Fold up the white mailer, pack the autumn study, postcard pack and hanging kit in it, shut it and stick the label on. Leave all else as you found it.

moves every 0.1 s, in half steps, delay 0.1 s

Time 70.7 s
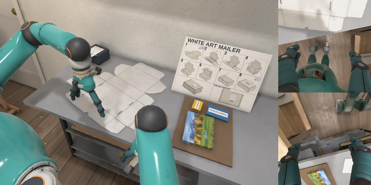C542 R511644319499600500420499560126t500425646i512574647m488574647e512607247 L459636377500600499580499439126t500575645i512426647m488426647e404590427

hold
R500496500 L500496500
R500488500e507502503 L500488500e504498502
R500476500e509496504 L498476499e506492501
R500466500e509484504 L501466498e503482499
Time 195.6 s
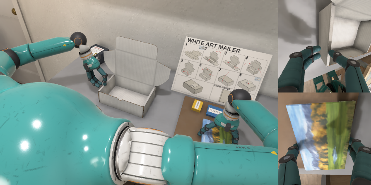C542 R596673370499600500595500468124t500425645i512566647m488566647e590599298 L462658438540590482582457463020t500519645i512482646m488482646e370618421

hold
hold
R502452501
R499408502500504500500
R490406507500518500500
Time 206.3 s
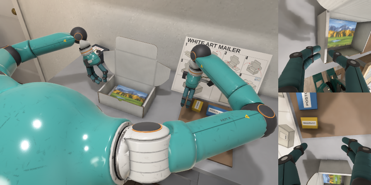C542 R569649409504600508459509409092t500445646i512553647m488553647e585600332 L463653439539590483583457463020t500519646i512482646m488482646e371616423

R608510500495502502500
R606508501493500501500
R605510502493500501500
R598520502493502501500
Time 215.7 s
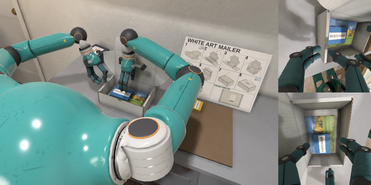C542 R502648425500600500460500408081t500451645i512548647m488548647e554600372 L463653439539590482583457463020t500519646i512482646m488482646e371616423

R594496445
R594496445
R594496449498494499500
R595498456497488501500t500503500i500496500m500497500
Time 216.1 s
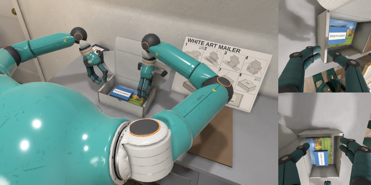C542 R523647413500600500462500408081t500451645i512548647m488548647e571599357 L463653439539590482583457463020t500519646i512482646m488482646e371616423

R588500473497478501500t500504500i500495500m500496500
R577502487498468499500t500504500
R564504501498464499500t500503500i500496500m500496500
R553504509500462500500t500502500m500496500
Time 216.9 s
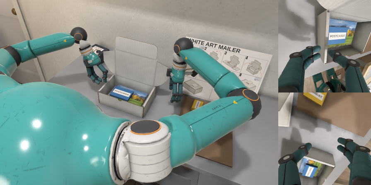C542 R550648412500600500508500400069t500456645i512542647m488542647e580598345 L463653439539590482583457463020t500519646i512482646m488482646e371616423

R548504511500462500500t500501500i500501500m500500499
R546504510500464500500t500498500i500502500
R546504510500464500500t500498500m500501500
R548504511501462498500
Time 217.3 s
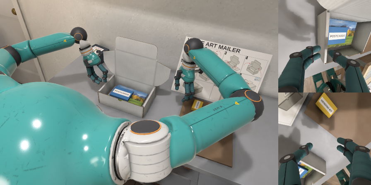C542 R560649414499600499535500406066t500459645i512541647m488541646e580597343 L463653439539591482583457463020t500519646i512482646m488482646e371616423

R548504511501462498500
R549504509498462499500
R546506510498462499500
R546506510500462500500
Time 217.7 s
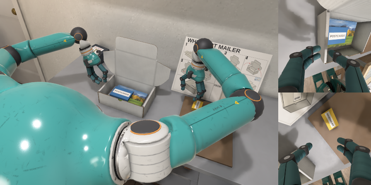C542 R570650417499600499561500420066t500458645i512541647m488542647e580597343 L463653439539591482583457463020t500519646i512482646m488482646e371616423

R548504511500462500500
R548504511501462498500
R546516510501462498500
R544530510500464500500
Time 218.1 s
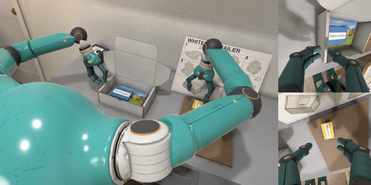C542 R581651419500600499581500441066t500458645i512541647m488541647e579597345 L463653439539591482583457463020t500519646i512482646m488482646e371616423

R531556505500476500500
R512572503500488500500
R502550501
hold
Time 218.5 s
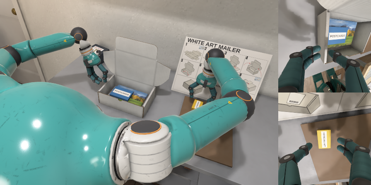C542 R586663420499600499589500454066t500458645i512541647m488541647e578601347 L463653439539591482583457463020t500519646i512482646m488482646e371616423

R500500500
hold
R500500500
hold
R498506499
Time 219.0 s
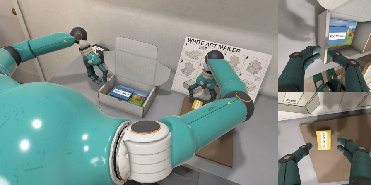C542 R586664420499600499589500454066t500458645i512541647m488541647e578602347 L463653439539591482583457463020t500519646i512482646m488482646e371616423

R495518497500502500500
R495528497
R496530498
R498530499
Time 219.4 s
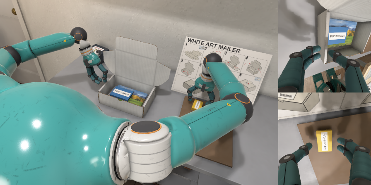C542 R585668420499600499589500453066t500458645i512541647m488541647e578604347 L463653439539590482583457463020t500519646i512482646m488482646e371616423

R500530500
R501524498
hold
R500504500
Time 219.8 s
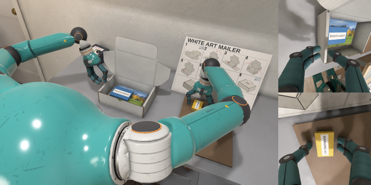C542 R585673420500600499589500453066t500458645i512541647m488541647e577607347 L463653439539590482583457463020t500519646i512482646m488482646e371616423

hold
Rt500508500i500492500m500492500
Rt500512500i500488500m500488500
hold
Rt500512500i500488500m500488500
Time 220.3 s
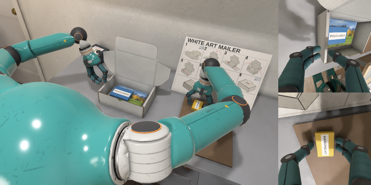C542 R585673420500600499589500454050t500466646i512533647m488533647e577607347 L463653438539590482583457463020t500519646i512482646m488482646e371616423

Rt500504499i500497499m500497499
Rt500509498i500493498m500493498
Rt500513497i500490498m500491498
Rt500514497i500490498m500490498
hold
Rt500514497
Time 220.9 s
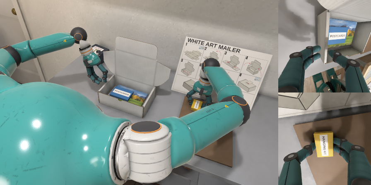C542 R585673420499600500589501454040t500471645i512528646m488528646e577607347 L463653438539590482583457463020t500519646i512482646m488482646e371616423

hold
Rt500513497i500490498
hold
R504478497
R504434497
R495408497501510498500
R482418492500524500500
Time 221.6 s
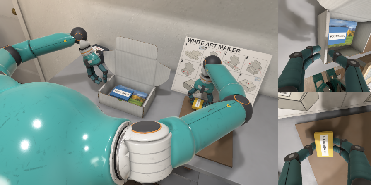C542 R586667420499600499589500453040t500471645i512528646m488528646e578604346 L463653439539591482583457463020t500519646i512482646m488482646e371616423

R475444488500534500500
R475464488500538500500
R473480487500538500500
R473488487500538500500
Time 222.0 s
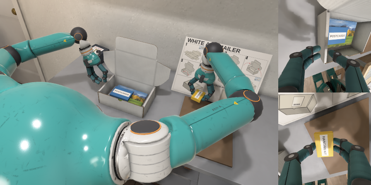C542 R580653417500600500573500432040t500471645i512528646m488528646e581597343 L463653439539590482583457463020t500519646i512482646m488482646e371616423

R473492487499538502500
R473494487499538502500
R474494486500538500500
R474494486500536500500
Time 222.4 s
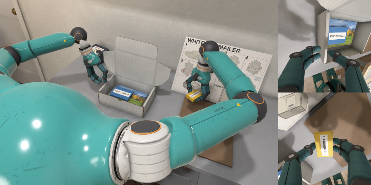C542 R575651415500600499554500416040t500471645i512528646m488528646e582597341 L463653439539590482583457463020t500519646i512482646m488482646e371616423

R473494487500538500500
R473494487500538500500
R473492487500536500500
R471492486499538502500
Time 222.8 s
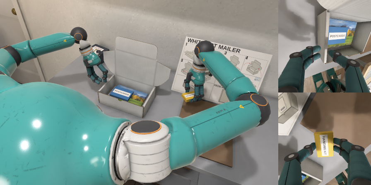C542 R569650411500600499528499404040t500471645i512528646m488528646e583597339 L463653439539590482583457463020t500519646i512482646m488482646e371616423

R471494486499538502500
R471494486500538500500
R468494487500538500500
R465494490500538500500
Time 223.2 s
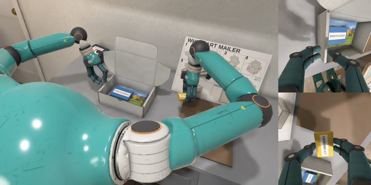C542 R562648408500600499499499400040t500471645i512528646m488528646e583596338 L463653439539590482583457463020t500519646i512482646m488482646e371616423

R455492492500538500500
R443490494500538500500
R428492499500532500500
R406492512500522500500
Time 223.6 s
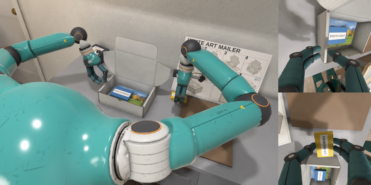C542 R553646406500600499470499405040t500471645i512528646m488528646e583597339 L463653439539591482583457463020t500519646i512482646m488482646e371616423

R396494524499512502500
R396498533
R403502543500500500500
R408506556
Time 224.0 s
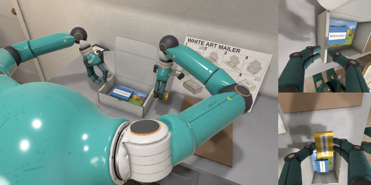C542 R531645411499600499460499408040t500471645i512528646m488528646e575599352 L463653439539591482583458463020t500519646i512482646m488482646e371616423

R414518561
R426530558
R447546544502500501500
R475562519
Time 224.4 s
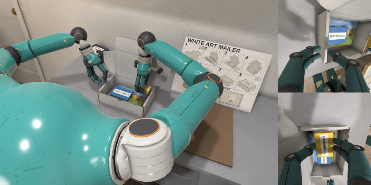C542 R512649423500600498460498408040t500471645i512528646m488528646e560601368 L463653439539591482583458463020t500519646i512482646m488482646e372616423

R495572502
R501572498
R501560498
R500540500
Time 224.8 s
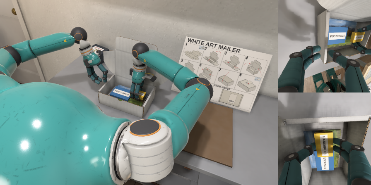C542 R509666426499600499460499408040t500471645i512528646m488528646e556610368 L463653438539591482583457463020t500519646i512482646m488482646e372616423

R498522499t500507498i500495499m500495499
Rt500501500i500499500m500499500
R500502500t500498500i500502500m500502500
Rt500497500i500503500m500503500
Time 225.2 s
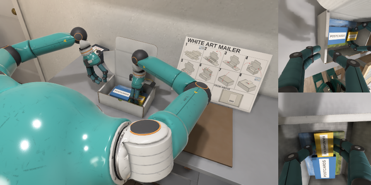C542 R509670426499600499460499408041t500470645i512528646m488529646e556611368 L463653439539591482583457463020t500519646i512482646m488482646e371616423

Rt500497500i500504500m500504500
hold
hold
Rt500499500
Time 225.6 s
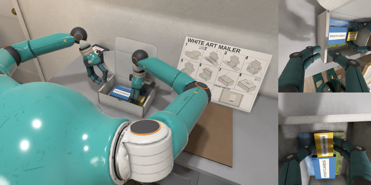C542 R509670426499600499460499408050t500466645i512533646m488533646e556611368 L463653439539590482583457463020t500519646i512482646m488482646e371616423

Rt500499500i500501500
hold
Rt500499500
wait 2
R501472498 L495492502496492500500t500505500i500495500m500495500
R502440496 L491484505490484502500
R502416492 L491480505490482502500
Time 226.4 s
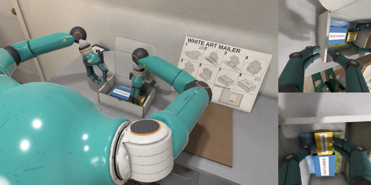C542 R509663425499600500460499408050t500466645i512533646m488533646e557608368 L462651439539590481585457470026t500522646i512479646m488479646e371615423

R508412482 L491480505490482502500
R538428465 L489480504490480502500
R566454449 L489482506490480502500
R582474443500498500500 L491482505490482502500
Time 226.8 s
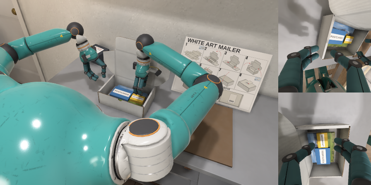C542 R517648418499600500460500408050t500466645i512533646m488533646e565601362 L459647440541589481589456486030t500524646i512477646m488477647e369613422

R581482449501492498500 L491480505491482500500
R563482470504480497500 L490478507491480500500
R542476491508470497500 L490474507490480502500t500504500i500496500m500496500
R524474505508466497500 L489466510491482500500t500510500i500490500m500490500
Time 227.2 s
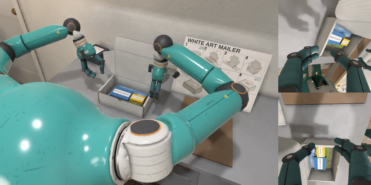C542 R530644411501600503470503405050t500466645i512533646m488533646e574598353 L458643441543588480590456500030t500524646i512477646m488477647e367611422

R516476514509466495500 L489458515494486499500
R509476518511466496500 L492454516503496499500
R505476518511466496500 L499454517510508498500
R505476518511464496500 L501462516512514497500
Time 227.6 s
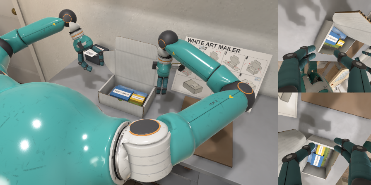C542 R533639414501599511496511401050t500466645i512533646m488533646e577595350 L456633444545588482589456507049t500533646i512468646m488468647e366607422

R505476518511466496500 L503472512512516497500
R503476517511466496500 L504478511512516497500
R503476517511466496500 L504478511512516497500
R504478515510466498500 L505480509514518498500
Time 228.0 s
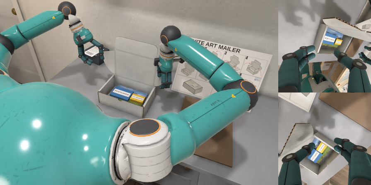C542 R534633418500598519523519404050t500466645i512533646m488533646e577593349 L456627447545588485588454492050t500534646i512467646m488467647e368604424

R504476515510466498500 L505480509514518498500
R505478513511466496500 L503482508512516497500
R503478512511466496500 L503482508512516497500
R503478512511466496500 L503480508512516497500
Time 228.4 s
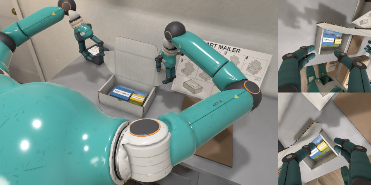C542 R535628421496596527547525416050t500466645i512533646m488533646e578592347 L457623449545589489585454475050t500534646i512467646m488467647e369602425

R505476513511466496500 L502480510512518497500
R506478511510466498500 L502482510512518497500
R504478511510466498500 L502482510514516498500
R505478509511466496500 L500482509514516498500
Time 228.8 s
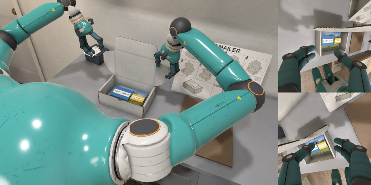C542 R536623424491594532568530433050t500466645i512533646m488533646e579590346 L458619451545589491580455460050t500534646i512467646m488467647e371600426

R507478510511466496500 L501482507512516497500
R507480510509466495500 L501482507512516497500
R507480508509466495500 L500482509512518497500
R507478508511466496500 L499482511512518499500
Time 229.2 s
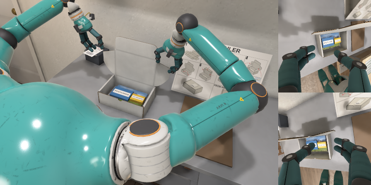C542 R537617427484592537585532459050t500466645i512533646m488533646e580590344 L458614453547588495572459444050t500534646i512467646m488467647e372598426

R507480508510466498500 L500484509512516499500
R510480507510466498500 L501484507512516497500
R510480507511466496500 L500482509512516497500
R510480507511466496500 L499482511514516498500
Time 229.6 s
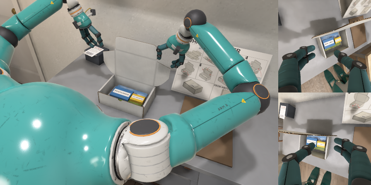C542 R539613428476589539594532485050t500466645i512533646m488533646e581590343 L458610455547588497563464432050t500534646i512467646m488467647e373596426

R510480507511466496500 L501482512514516498500
R510480507511464496500 L506484516512518497500
R512480508511464496500 L513484519512516497500
R515482507508466497500 L527490528508510497500
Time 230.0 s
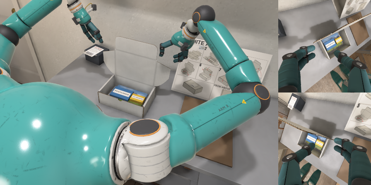C542 R540609430468587539595530510050t500466645i512533646m488533646e581590343 L459607458549587500554469422050t500534646i512467646m488467647e374595427

R513482506508468497500 L536496532504506500500
R507488503505480498500 L525498523
R502496501503494499500 L510500507
L500500500
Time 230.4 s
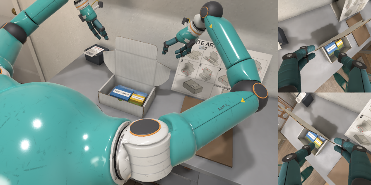C542 R543606431463585536592528529050t500466645i512533646m488533646e580589344 L464606463549587500551472419050t500534646i512467646m488467647e381594429

hold
hold
hold
L499500497
R500502500 L498500495
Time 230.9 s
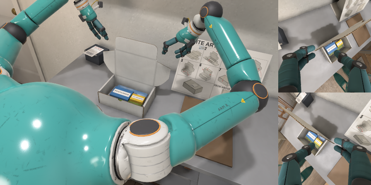C542 R542606430463585537592527529050t500466645i512533646m488533646e580589344 L464606463549587501551472419050t500534646i512467646m488467647e381594429

hold
hold
R499504502 L503504499
R490522507 L513522500
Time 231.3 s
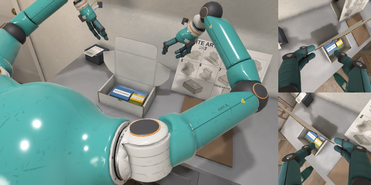C542 R542606431463585537592527529050t500466645i512533646m488533646e580589344 L464606463549587501551472419050t500534646i512467646m488467647e381594429

R482542516 L523542498
R477552520 L528552497
R475550519 L529554498
R476550518 L529552498
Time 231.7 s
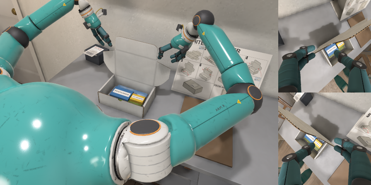C542 R538616434463585537592527529050t500466645i512533646m488533646e579595347 L470617462549587501551472419050t500534646i512467646m488467647e383599429

R478548519500502500500 L527548499
R486528511496512500500 L516530499497494501500
R493508501488522501500 L506510501495488502500
R497498496487528500500 L500498500494486504500
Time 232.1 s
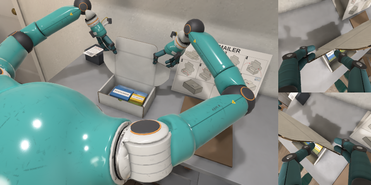C542 R535623437465586536593528522050t500466645i512533646m488533646e577598349 L474623462548588501554471421050t500534646i512467646m488467647e385603429

R497500496488528503500 L501500498493484506500
R496500494487528505500 L501500494489480504500
R493502490485528508500 L499502488485476504500
R492502489484526510500 L496502485482472505500
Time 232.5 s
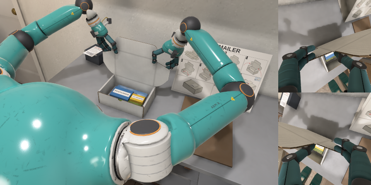C542 R534623436470589534595532499051t500466645i512533646m488534646e576595350 L474623461545589501565467432050t500534646i512467646m488466647e386602430

R490504489484526510500 L496504485482472505500
R492504488484528510500m500499500 L498504486482474505500t500501500
R492506488484528510500m500498500 L498506486482474505500
R493506492490526511500 L499506488485474500500m500502500
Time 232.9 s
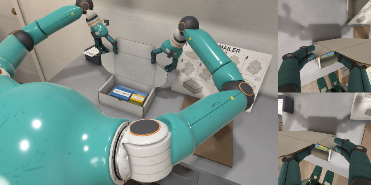C542 R532624432469591529588538473051t500466645i512533646m488534646e576595350 L473624458542591497580462454050t500534646i512467646m488466646e386601430

R492504494497526512500t500500501 L500504491489474495500
R492504494500526513500m500498501 L500504491491474491500
R492504494500526513500 L500502491489474490500
R494504495500526513500 L500502491489474490500
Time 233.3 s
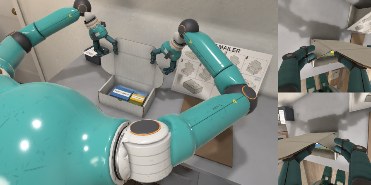C542 R531624431468589533579545458050t500466646i512533646m488533647e578596348 L473624456546589499585455471050t500534645i512467646m488467646e384603429

R494504495501524516500 L502502492490476489500
R495500496508516521500m500499500 L499500493490484480500
R497498496513510528500t500499500 L497498496489490471500
R500496496519506531500 L497498496491492467500e461544480
